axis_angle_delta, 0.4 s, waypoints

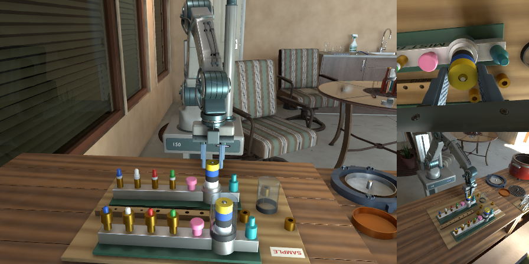R 577 97 937, 1 0 -100, -4 100 0, 37. Base. Camera 1330 114 1308, -94 -7 -34, -8 100 0

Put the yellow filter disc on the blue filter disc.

position: 0.0 0.0 0.0; rotation: -0.90 0.32 0.29 0.3; gripper: 5.0
base: 0.0 0.0 0.0
